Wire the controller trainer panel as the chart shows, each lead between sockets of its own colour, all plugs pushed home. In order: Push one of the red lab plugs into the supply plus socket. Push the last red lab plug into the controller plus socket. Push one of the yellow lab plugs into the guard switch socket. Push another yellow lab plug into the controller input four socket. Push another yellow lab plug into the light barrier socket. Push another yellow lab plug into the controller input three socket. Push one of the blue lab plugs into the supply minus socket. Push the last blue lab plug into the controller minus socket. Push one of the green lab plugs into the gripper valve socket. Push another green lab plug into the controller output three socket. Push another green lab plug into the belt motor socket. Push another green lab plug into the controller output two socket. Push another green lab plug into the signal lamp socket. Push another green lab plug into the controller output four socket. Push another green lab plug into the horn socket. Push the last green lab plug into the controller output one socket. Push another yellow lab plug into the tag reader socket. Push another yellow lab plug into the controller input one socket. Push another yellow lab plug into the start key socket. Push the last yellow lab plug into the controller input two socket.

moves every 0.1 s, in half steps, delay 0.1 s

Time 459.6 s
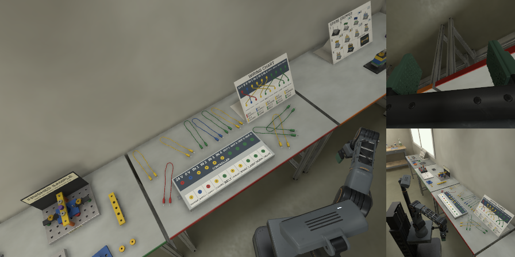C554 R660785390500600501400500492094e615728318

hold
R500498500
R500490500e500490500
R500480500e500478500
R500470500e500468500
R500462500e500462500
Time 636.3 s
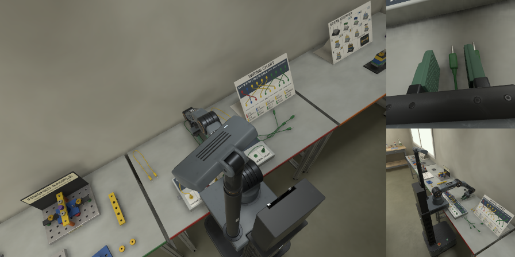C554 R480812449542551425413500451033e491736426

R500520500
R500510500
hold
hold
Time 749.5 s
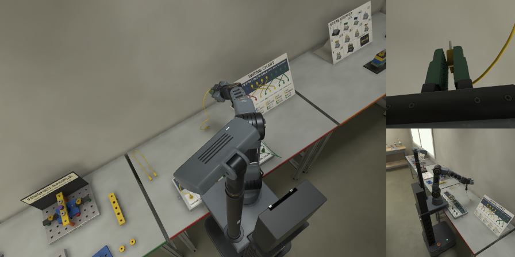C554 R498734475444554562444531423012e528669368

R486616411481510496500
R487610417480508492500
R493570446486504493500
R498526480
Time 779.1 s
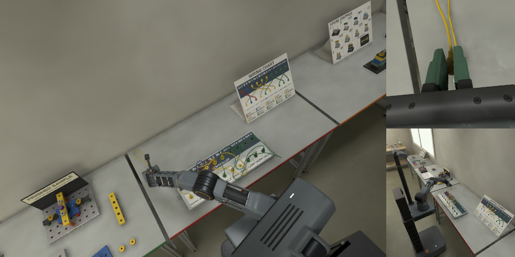C554 R401802402468574559590505543012e486727343

R594454530480560502500
R597460525480562502500
R600466520482564502500
R599470516484564501500
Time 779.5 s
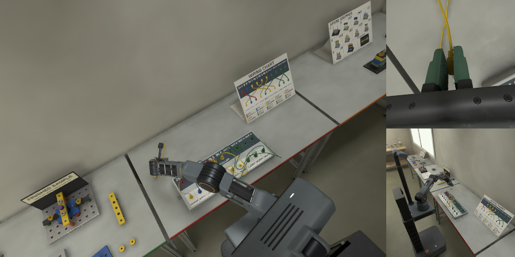C554 R420791409490582557599511502012e493714345

R601472514484564501500
R601474514486564501500
R600478512486564501500
R598480511486564501500
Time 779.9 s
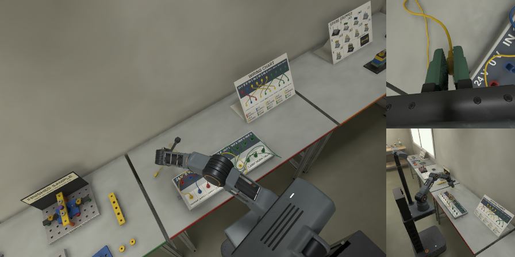C554 R440785412512588547590510457012e499706348

R598482511488564500500
R598484511488564500500
R596488509488564500500
R592488510490564500500
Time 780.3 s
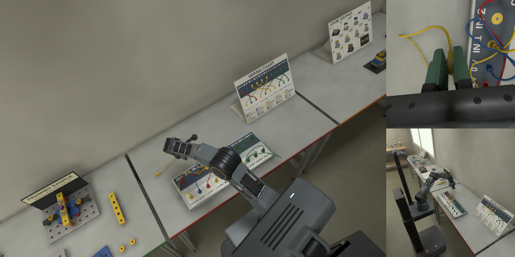C554 R460781413528591529561506421012e506700352

R591492508490564500500
R589492508490564500500
R588494509489564498500
R584496511491564498500
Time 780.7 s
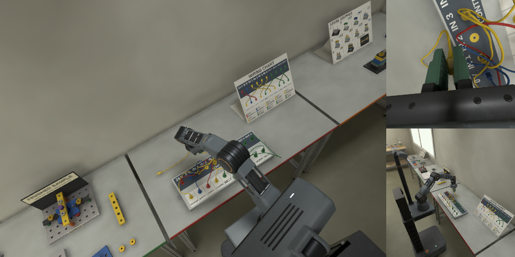C554 R479779415536593507520499402012e514697357

R580496510491564498500
R579496508492562500500
R577496509492562500500
R577498509491562498500
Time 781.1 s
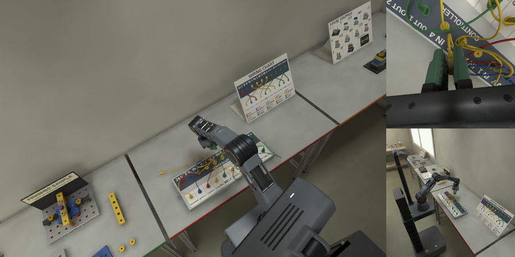C554 R496779417534593484474493404012e522696362

R576500511491562498500
R574502511491562498500
R574502511491562498500
R574502511491562498500
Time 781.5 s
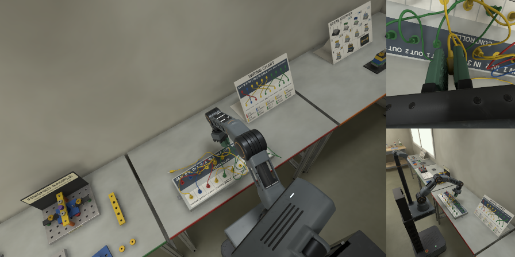C554 R512778419523591465435488425012e532696368

R574502513492564500500
R575504515492564500500
R575506515491562498500
R575508515491562498500
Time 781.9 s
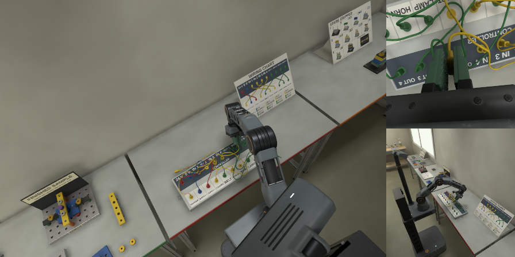C554 R528779422504588453408484464012e543697372

R575510517492562500500
R575512519490562500500
R573516520490562500500
R574518522492562500500
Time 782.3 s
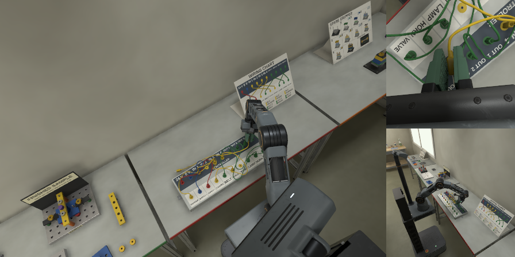C554 R544781426482584450402484509012e554700376

R576520523492562500500
R577522525492562500500
R577526525492562502500
R579528525492562502500
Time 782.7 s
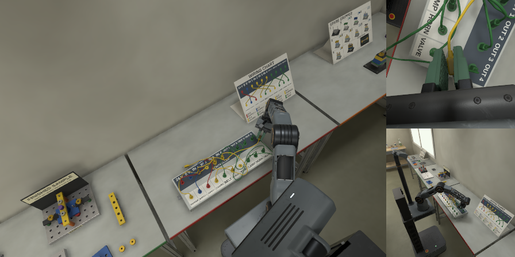C554 R560785430460581457416486552012e567705378

R582532524490562502500
R583534528490562502500
R585538527491562504500
R588542523491562504500
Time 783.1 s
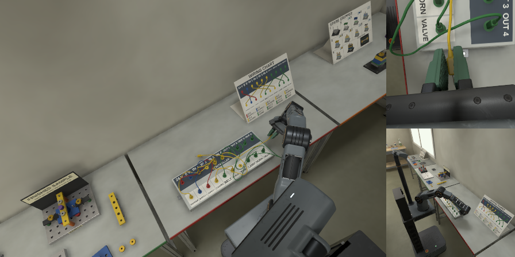C554 R577791436443578474447490584012e580712379

R591548518491560504500
R591554514491560504500
R588564511491556506500
R579572506493548506500
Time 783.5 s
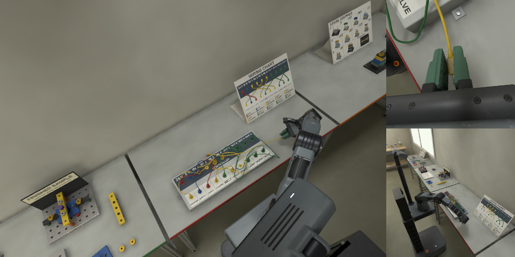C554 R596801440433574496489496599012e593722378

R553570501495532505500
R526558499498518502500
R508532498500508500500
R502510500
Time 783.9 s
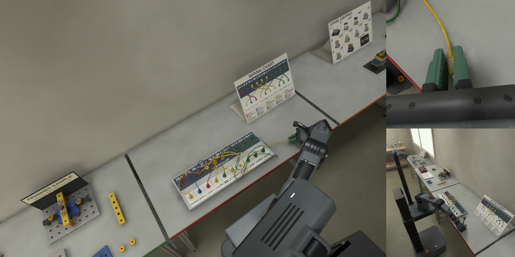C554 R608815440431571510515500599012e601735377

hold
hold
hold
hold
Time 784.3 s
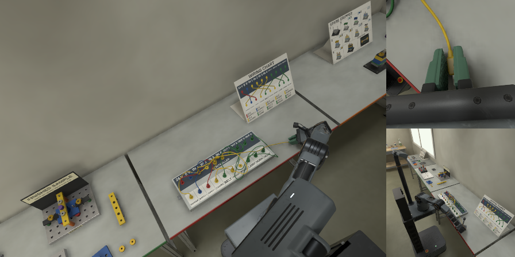C554 R608816440431571511516500599012e601735377

R498500500500500500518
hold
hold
hold
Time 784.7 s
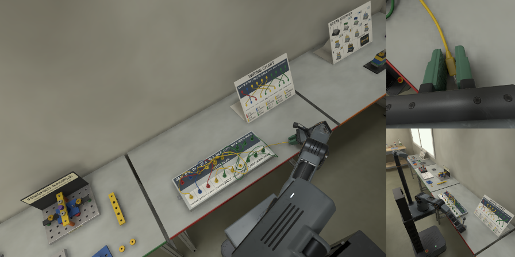C554 R608816440431571511516500599021e601735377

hold
hold
R500500500500498500508
R500484500502490498500
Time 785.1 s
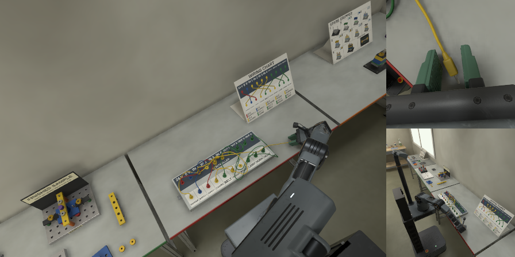C554 R608816440431571511516500599034e601735377

R498462498503478493500
R495458497504462489500
R493468495505446487500
R495484495505438487500
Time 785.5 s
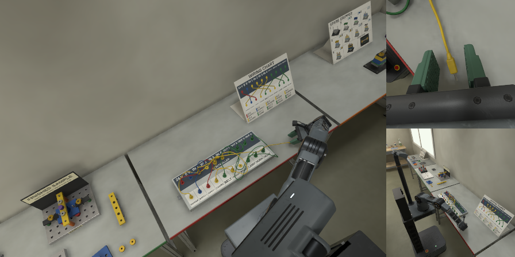C554 R607810440434575499496497600038e599733378

R498490492503436485500
R502492491501438485500
R502492491499438484500
R504492491497438484500
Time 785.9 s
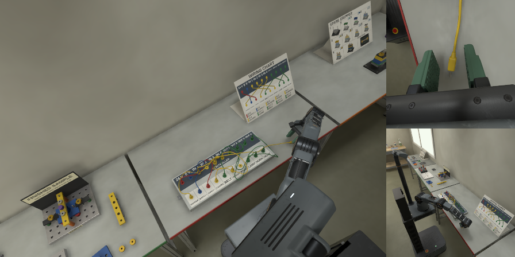C554 R607807438449582474452498588038e594738381

R503490493494436483500
R505490493491438484500
R503490495489438484500
R505488495489438484500
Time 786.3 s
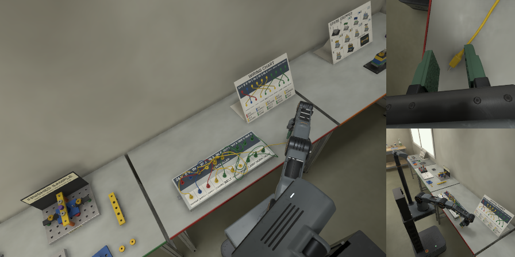C554 R608806437476585452419509557038e588742385

R505486497487438484500
R505486497485438485500
R504486501483438485500
R504484501481440486500
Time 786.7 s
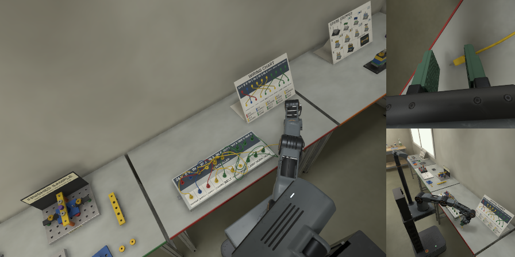C554 R609803436510580441404523515038e580741388

R504484501479440488522
R507484503480440490500
R507484503478440492500
R507482505478440494500
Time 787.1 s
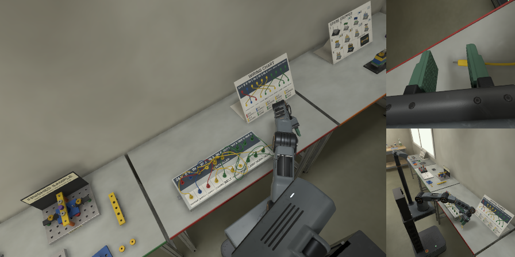C554 R610800436542569441410529469047e573735389

R508482509476440495500
R506484509477440497500
R504486509477440497500
R502488508475440499500
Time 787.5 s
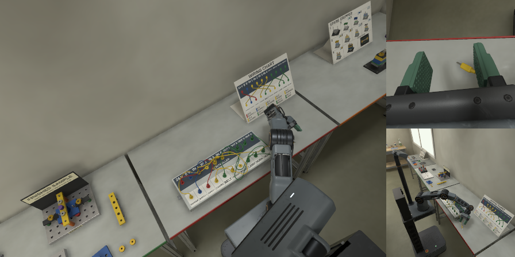C554 R612796438568558455433523429060e568727388

R498494509476442501500
R493508507474442501500
R489524506474444501500
R491538504480460502500
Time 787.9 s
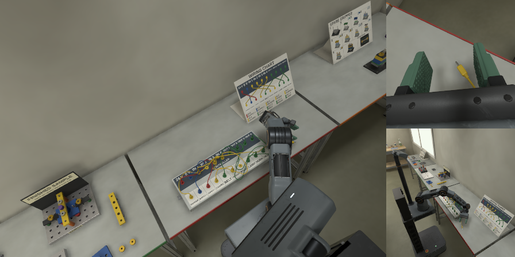C554 R611797440582552477469507405060e564718386

R494542501488478502500
R498534498494490501500
hold
hold
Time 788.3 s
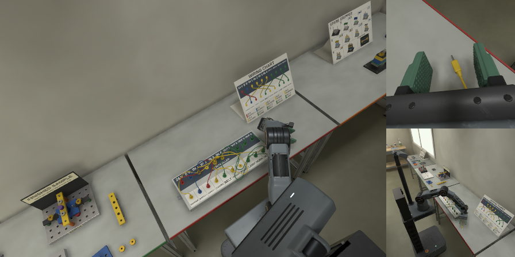C554 R610804440585551486485499401060e562719386

hold
R498512500502490500462
R498524498502480502500
R497530495500474502500
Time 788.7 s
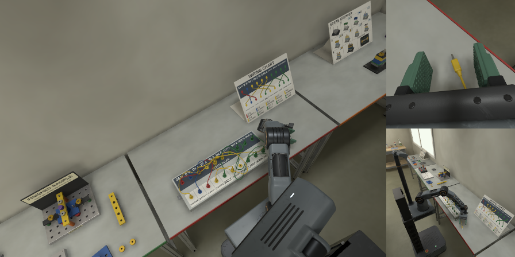C554 R610805440585551491489500401060e562719386

R497530495500476500500
R498534498500484500500
R500534500
R502528500
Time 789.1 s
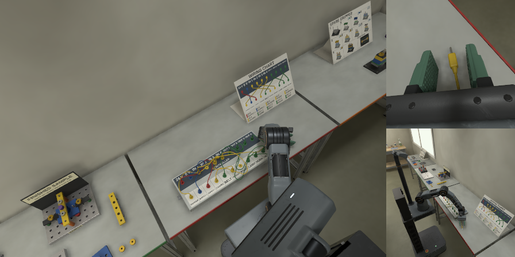C554 R609812439586552503503500400037e562719386

R500518500
R500510500
hold
R500500500
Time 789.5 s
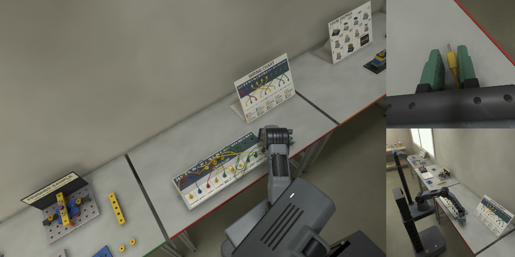C554 R610816439586552503503500400022e562722388

hold
hold
hold
R500492500
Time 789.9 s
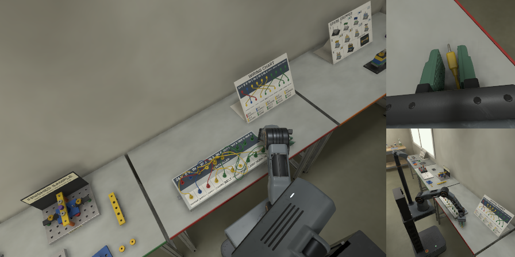C554 R609816439586552503503500400022e562722388

R500486500
R496488499
R492496500
R492506500
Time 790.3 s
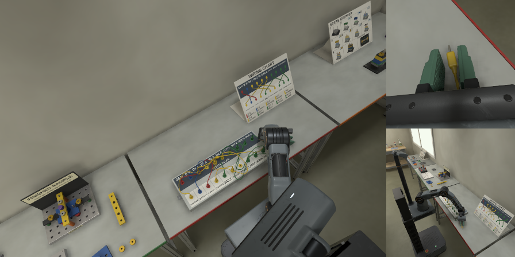C554 R609814439586552503503500400022e562721387

R498514500
R500512500
hold
hold
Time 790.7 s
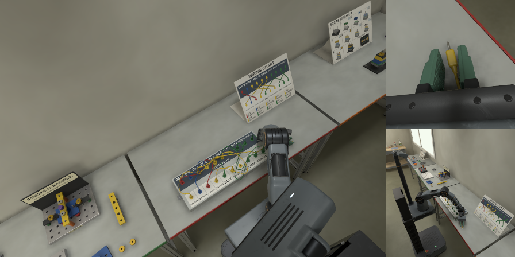C554 R608816439586552503503500400022e562722388

hold
R500500500500500500478
hold
hold
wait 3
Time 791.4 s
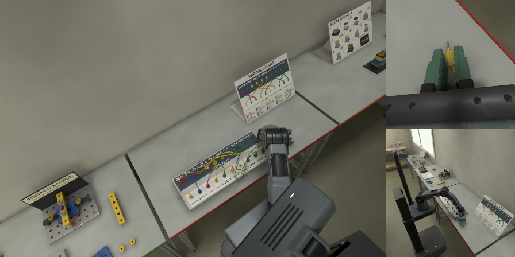C554 R608816439586552503503500400013e562722388

hold
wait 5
R500486500
R500470500
R498440498
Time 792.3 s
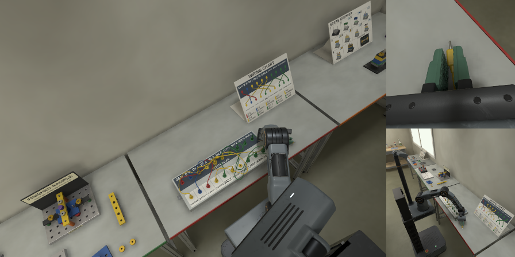C554 R608814439586552503503500400012e562721387

R491414498500500502500
R470386494507504513500
R447370490511506524500
R417360484515504536500
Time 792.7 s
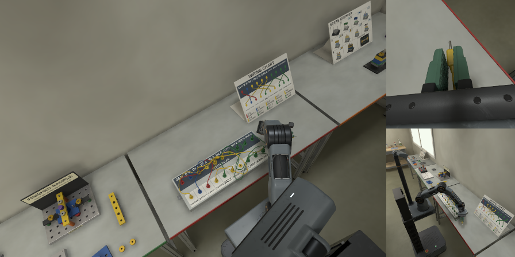C554 R604794438582557504502504400012e560708381

R398362480517502542500
R405386483516498540500
R422416487515496534500
R435432491513496532500
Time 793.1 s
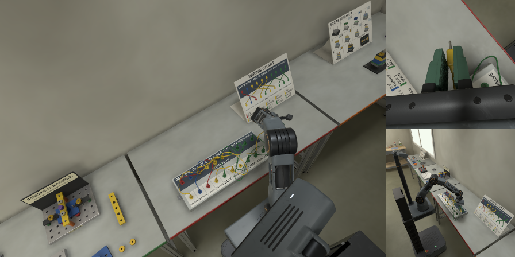C554 R585769435564575512500516401012e555685361

R431428492515496534500
R408404488521492545500
R383380485529486559500
R368366482534480567500
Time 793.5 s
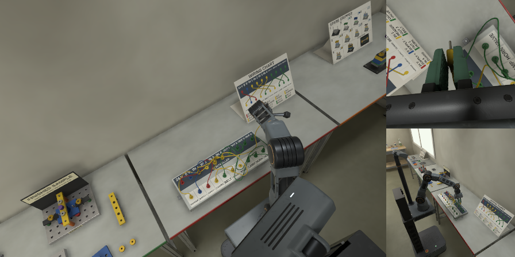C554 R568751433540588526499529404012e554675345

R364364483539478570500
R362360485541476569500
R366354483543474569500
R374346483546474566500
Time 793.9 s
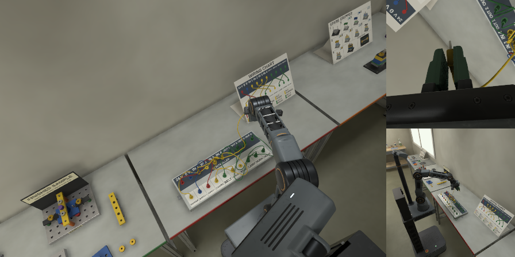C554 R540722429491584554494553416012e555669321

R387340486548478564500
R411336492549484561500
R438334498549490559500
R465336509547498558500
